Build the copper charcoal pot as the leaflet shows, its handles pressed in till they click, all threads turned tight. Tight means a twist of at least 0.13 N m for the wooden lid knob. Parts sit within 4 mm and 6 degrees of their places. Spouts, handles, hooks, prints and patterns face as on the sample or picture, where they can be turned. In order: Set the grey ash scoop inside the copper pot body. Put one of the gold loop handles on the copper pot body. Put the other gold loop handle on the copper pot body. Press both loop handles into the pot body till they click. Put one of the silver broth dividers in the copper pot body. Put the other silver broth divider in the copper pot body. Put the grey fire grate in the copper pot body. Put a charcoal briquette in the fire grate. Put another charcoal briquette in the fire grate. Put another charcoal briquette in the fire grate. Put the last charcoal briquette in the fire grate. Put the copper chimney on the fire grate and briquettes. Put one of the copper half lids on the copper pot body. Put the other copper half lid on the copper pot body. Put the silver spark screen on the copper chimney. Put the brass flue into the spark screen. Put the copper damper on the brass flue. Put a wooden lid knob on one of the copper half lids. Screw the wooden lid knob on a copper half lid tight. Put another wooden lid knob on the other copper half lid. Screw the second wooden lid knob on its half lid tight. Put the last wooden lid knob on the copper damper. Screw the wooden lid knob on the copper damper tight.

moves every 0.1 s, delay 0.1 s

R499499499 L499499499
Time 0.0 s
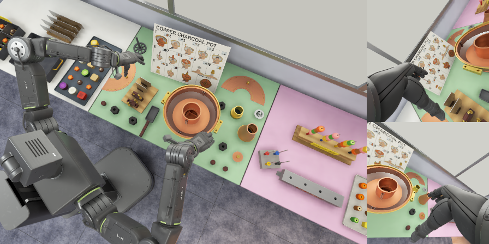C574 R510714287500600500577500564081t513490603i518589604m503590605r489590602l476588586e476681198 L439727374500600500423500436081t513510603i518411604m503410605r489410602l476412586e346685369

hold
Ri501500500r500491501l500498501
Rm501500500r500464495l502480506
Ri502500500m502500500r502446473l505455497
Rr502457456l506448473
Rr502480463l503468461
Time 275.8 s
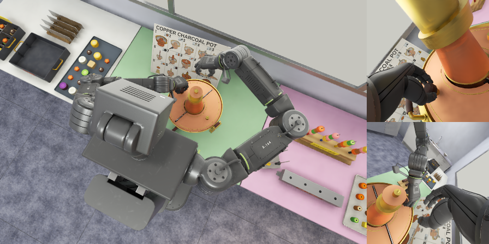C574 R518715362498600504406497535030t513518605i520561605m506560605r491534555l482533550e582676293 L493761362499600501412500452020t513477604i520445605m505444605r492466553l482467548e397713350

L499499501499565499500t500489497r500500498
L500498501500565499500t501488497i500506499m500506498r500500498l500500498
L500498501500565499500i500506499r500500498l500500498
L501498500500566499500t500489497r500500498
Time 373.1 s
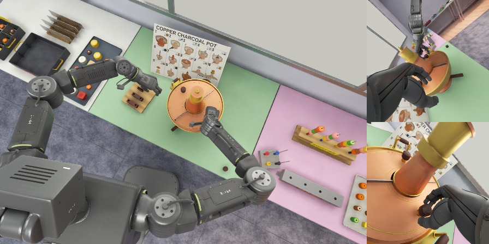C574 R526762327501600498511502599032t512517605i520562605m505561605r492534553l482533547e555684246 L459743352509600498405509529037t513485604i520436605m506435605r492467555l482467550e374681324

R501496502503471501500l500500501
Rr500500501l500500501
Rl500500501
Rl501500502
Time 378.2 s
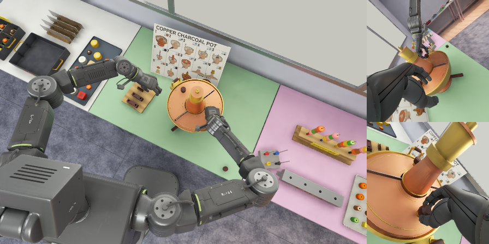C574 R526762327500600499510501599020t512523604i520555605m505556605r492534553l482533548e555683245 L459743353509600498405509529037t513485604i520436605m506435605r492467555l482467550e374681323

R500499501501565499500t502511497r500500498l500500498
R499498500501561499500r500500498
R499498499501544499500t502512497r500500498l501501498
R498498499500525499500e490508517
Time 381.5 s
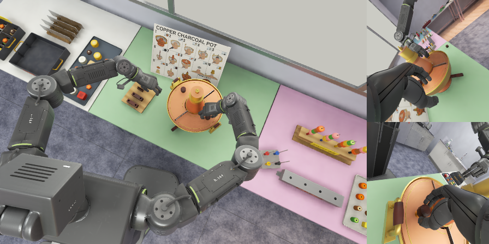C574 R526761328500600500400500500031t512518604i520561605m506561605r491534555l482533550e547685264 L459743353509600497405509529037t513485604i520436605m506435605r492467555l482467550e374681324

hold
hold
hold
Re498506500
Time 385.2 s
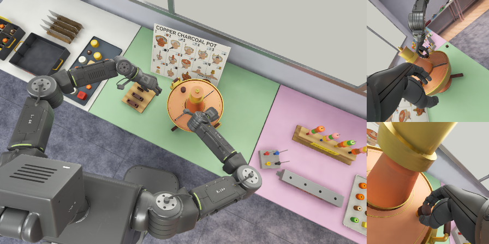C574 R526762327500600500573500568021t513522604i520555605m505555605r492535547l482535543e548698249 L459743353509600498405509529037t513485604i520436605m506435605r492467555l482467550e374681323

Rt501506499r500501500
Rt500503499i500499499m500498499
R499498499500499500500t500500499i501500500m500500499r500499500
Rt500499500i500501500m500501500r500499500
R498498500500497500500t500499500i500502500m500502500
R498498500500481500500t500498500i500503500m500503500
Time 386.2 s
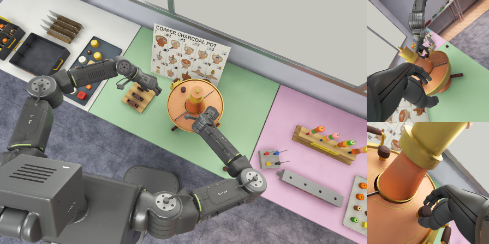C574 R526761328500600499545500589029t512517604i520559605m505559605r492535547l482535543e552693245 L459743353509600497405509529037t513485604i520436605m506435605r492467555l482467550e374681323

R499498499501441501500l500499504e509470503
R499498500501447501500r500500503l500500502e505469516
R501497501501451501500r500500502l500500502
R503497501501454500500r500500502
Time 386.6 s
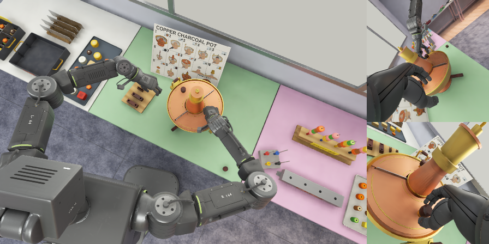C574 R525762327501600498470502595031t512517604i520561605m505561605r492534552l482533547e556681245 L459743353509600498405509529037t513485604i520436605m506435605r492467555l482467550e374681323

R502497501501455500500
R500498500501450501500r500500502l500500501
R497498500501441502500l500500501e485518530
R497498500501433502500l501500501
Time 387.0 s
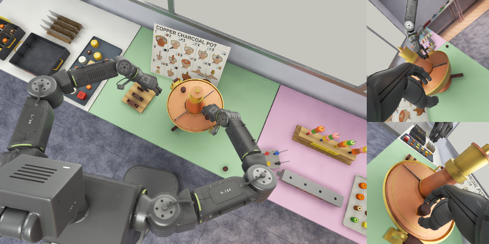C574 R527762327502600499431503572032t512517604i520561605m505561605r492534554l482533548e554682248 L459743353509600498405509529037t513485604i520436605m506435605r492467555l482467550e374681323

R496497501501430502500r500500501l501500501
R497497500500445501500l500500501
R497497499500467500500l500500501
R499498498
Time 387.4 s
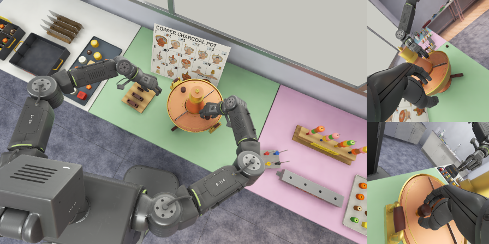C574 R526761328500600500400500508032t512517604i520561605m505561605r492534555l482533549e547687261 L459743353508600498405509529037t513485604i520436605m506435605r492467555l482467550e374681323

hold
R500499498500499500500
hold
hold
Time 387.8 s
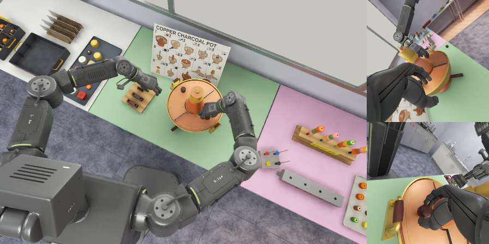C574 R526761327500600500400500496032t512517604i520561605m505561605r492534556l482533550e546688264 L459743352509600498405509529037t513485604i520436605m506435605r492467555l482467550e374681323

hold
R498499499t500503500i500497500m500497500
R498499499500501499500t500504500i500496500m500495500
Rt500504500i500496500
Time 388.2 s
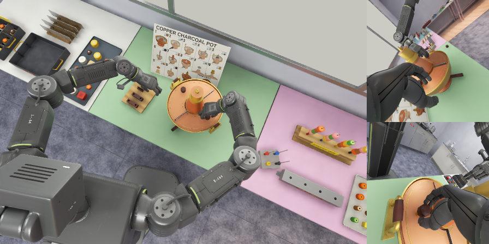C574 R526761328500600500400500496031t512518604i520561605m505560605r492534556l482533550e546688264 L459743353509600497405509529037t513485604i520436605m506435605r492467555l482467550e374681323

Rt500504500i500496500m500495500
R499500498500502500500i500496500m500495500
R499501498500505500500t500499500i499500500m501500500e501498500
R499501498500523500500t501505499i499499500m500499499r500500499e510495485
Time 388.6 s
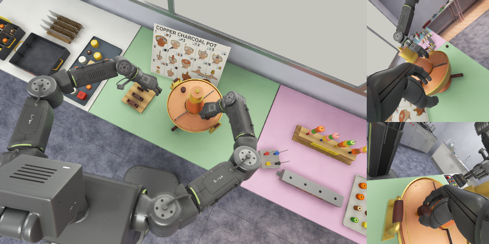C574 R526761328500600500400500497023t512521604i520556605m505555606r492534556l482533550e546688264 L459743353509600498405509529037t513485604i520436605m506435605r492467555l482467550e374681323

R500500499500544500500t501510498i499497499m500496498r500500498l500500498
R500499499500561500500t502514497i500494499m499494498r500500497l501500498
R500499498501566500500t501512497i500494498
R499499498501561500500t501512497i499493498m500492497r500500498l501500498e516480470
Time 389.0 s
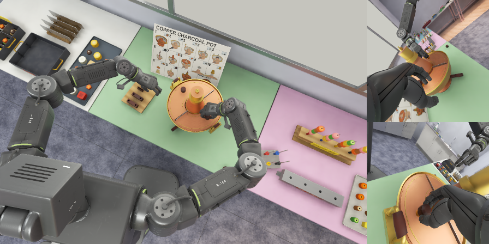C574 R526762328501600499406502534021t513523604i520556605m505556605r492534554l482533548e551685256 L459743353509600497405509529037t513485604i520436605m506435605r492467555l482467550e374681323

R498498499502553500500i499493498r500500498
R498498499502546501500r500500498l500500498
R497498499502543501500r500500498l500500498
R496498499501543502500
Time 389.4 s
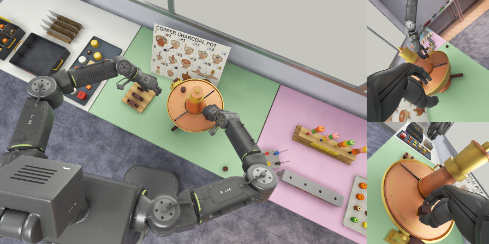C574 R527762327502600499446502584020t512523604i520556605m506555605r492533551l483533546e555679248 L459743353509600497405509529037t513485604i520436605m506435605r492467555l482467550e374681323

R497498499501543501500r500500498l500500498
R498498500501549500500
R499498501502557499500
R499498501502565499500t502512497r499501499l500501499
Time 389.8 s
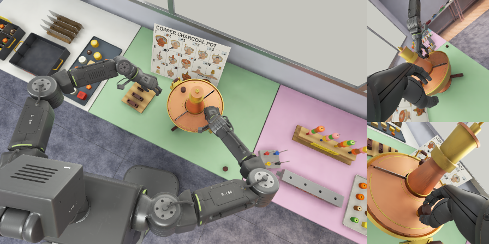C574 R526762327500600498498502600020t512523604i520555605m506555605r492533549l482533544e555683244 L459743353508600498405509529037t513485604i520436605m506435605r492467555l482467550e374681324

R499498502502569499500
R499498501502559499500
R499498500501538499500
Ri499495499r500501499l500501500
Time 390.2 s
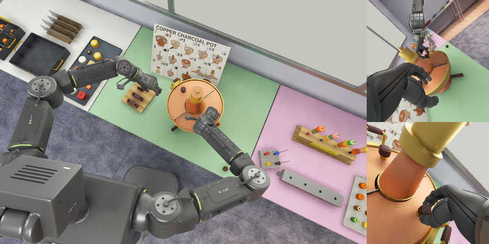C574 R526762328500600500564500577020t512523604i520555605m506555605r491534548l482534543e551692250 L459743353509600497405509529037t513485604i520436605m506435605r492467555l482467550e374681323

hold
Rt502510497i499496499m499494498r500501499
Rt502508498r500501499l500501499
Rt501506499i499497500m500496499
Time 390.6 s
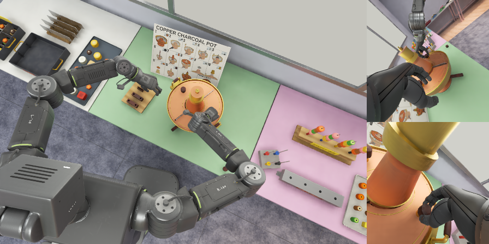C574 R526762328500600500570500571020t512523604i520555605m506555605r491535548l482535543e550692251 L459743353509600498405509529037t513485604i520436605m506435605r492467555l482467550e374681324

R499498499t500502500i500499500m500499500l500499500
R499498499500499500500t499500500i500501500m501501500r500499501l500499501
R498498500t500499500m500501500
R498498500500495500500t500499500i500502500m500502500
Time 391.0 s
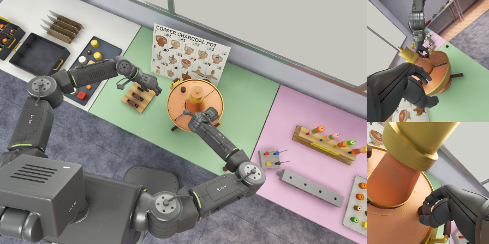C574 R526762328500600500570500571023t512521605i520556605m506556605r492535547l481534543e550692251 L459743353509600497405509529037t513485604i520436605m506435605r492467555l482467550e374681324

R498498500500478500500t500498500i500503500m500503500
R499499500500459500500t500497500i500504500m500504500e512481484
R499499499500443500500
R500499498500437500500
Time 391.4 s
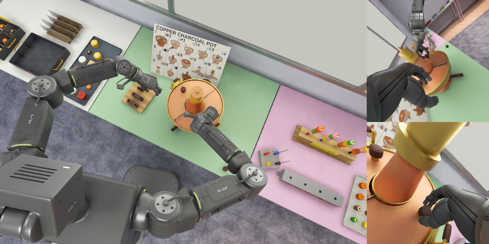C574 R526761328500600500555500583028t512519605i520559605m505559605r492535548l481534543e552690248 L459743353509600497405509529037t513485604i520436605m506435605r492467555l482467550e374681323

R500499498500440500500r500500502l501499503
R499498499501445501500r500499505
R499498499501450501500e503474512
R500498500501455501500l501499502
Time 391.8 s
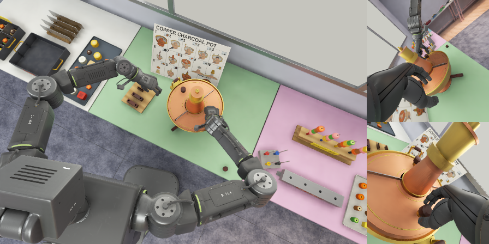C574 R525762327501600498483502599031t512517605i520561605m505561606r492534551l482533546e556680245 L459743353509600498405509529037t513485604i520436605m506435605r492467555l482467550e374681323

R502497501501458500500r500500502l501499502
R502497502501459500500r500500502l500499502
R499497501501452500500
R497497500501447501500t501500500r500500502l500500501
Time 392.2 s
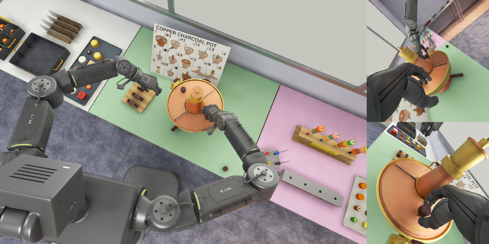C574 R527762328502600499439502579031t512517605i520561605m505561606r492533554l482532548e555679250 L459743353509600497405509529037t513485604i520436605m506435605r492467555l482467550e374681323

R496498499501458502500l500500501
R496498499501475502500
hold
Rl500501501
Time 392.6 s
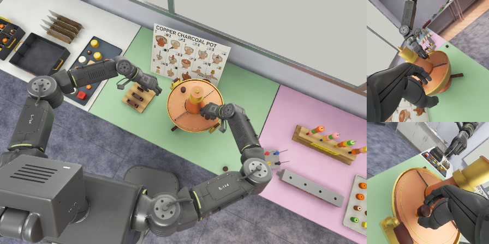C574 R526761328500600500412500548031t513517605i520561605m505561606r492533556l482532549e552683253 L459743353509600498405509529037t513485604i520436605m506435605r492467555l482467550e374681323

hold
hold
Rt500505500i500495500m500494500
R499499500500501499500
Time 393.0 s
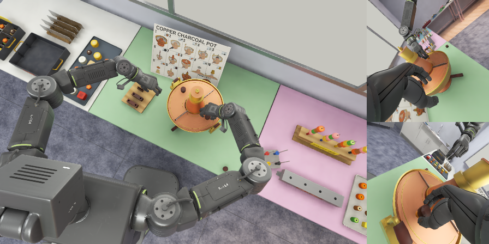C574 R526761328500600500411500545031t513517605i520561605m505561606r492534556l482533550e552683254 L459743353509600498405509529037t513485604i520436605m506435605r492467555l482467550e374681323

R498499499t500505500i500494500m500494500
R498499499500502500500t499500500i500494500m500494500
R498500498500502500500i500494500m500494500
R498500498500505500500t500506498i499498499m500497498
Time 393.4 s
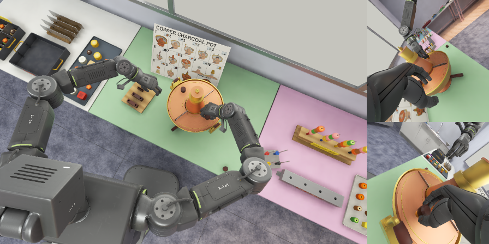C574 R526761328500600500412500547023t512519605i520554606m505554606r492534556l482533550e552683254 L459743353509600497405509529037t513485604i520436605m506435605r492467555l482467550e374681323

R499501498500522499500t502518496i499495498m499495497r500500498l501500498
R500501499500540499500t503527491i498492496m499491495
R499499499501540500500t504528490i498489496m499489495r500500497
R498498499501526501500i498487496m500488495l500500498
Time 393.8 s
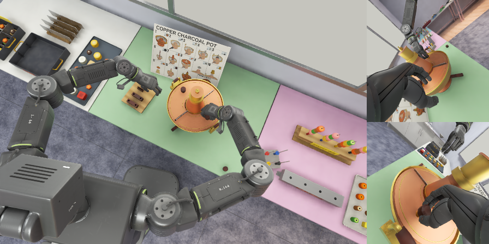C574 R526762328502600499427502569019t512523604i520554605m505553605r492533554l482533549e555680249 L459743353509600497405509529037t513485604i520436605m506435605r492467555l482467550e374681323

Rt503525491r500500498
Rr500500498l500500498
Rr500500498l501500498
R498499499
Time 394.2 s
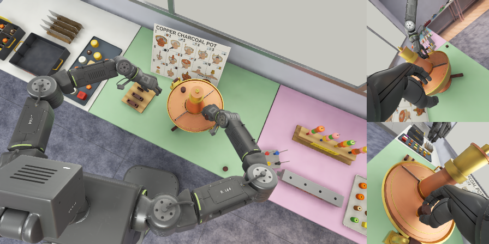C574 R526762328500600500438501579018t512523604i521554605m505553605r492533552l482533547e555680248 L459743353509600497405509529037t513485604i520436605m506435605r492467555l482467550e374681323

R498499499500505500500t504525491r500500498l500501498e500495503
R499499499500517499500
R498499498500528500500
R497499498500535500500r500501498l500501498e502502492
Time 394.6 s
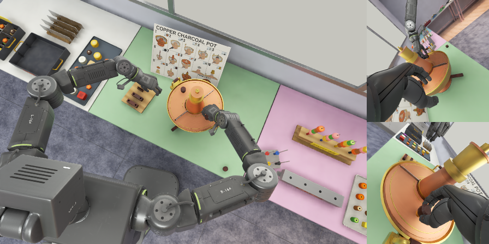C574 R526762328501600499443501582018t512523604i521554605m505554605r492533550l482534545e555678249 L459743353509600498405509529037t513485604i520436605m506435605r492467555l482467550e374681323

R497499499501530501500
hold
R500499500501509500500t508525491m499487494r500501499
R499499500
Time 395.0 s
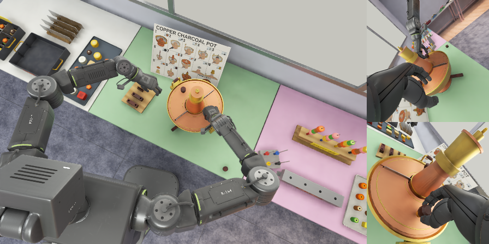C574 R526762327500600500473500596018t509523604i521553605m506554605r492534548l482535543e556679246 L459743353509600498405509529037t513485604i520436605m506435605r492467555l482467550e374681323

Rt509525491
hold
R498499499500506500500t510526490r499501500
R498500499500525500500e497517494
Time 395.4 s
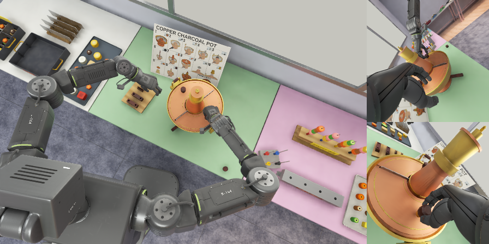C574 R526762327500600500475500597018t510523604i521553605m505554605r492535547l482535543e556679246 L459743353509600497405509529037t513485604i520436605m506435605r492467555l482467550e374681323

R498499499500541500500
R499499500501539500500
R500498500502525499500
hold
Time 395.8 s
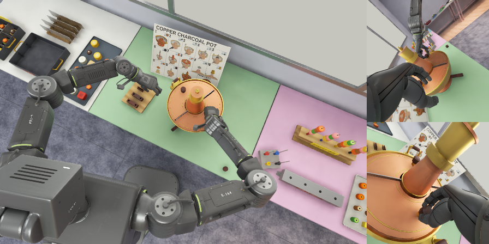C574 R525762327500600499507501600017t514523604i520550605m505554605r491536547l482535543e555685244 L459743353509600498405509529037t513485604i520436605m506435605r492467555l482467550e374681323

hold
hold
hold
R500498499500505500500t504525491i498492497m499486494
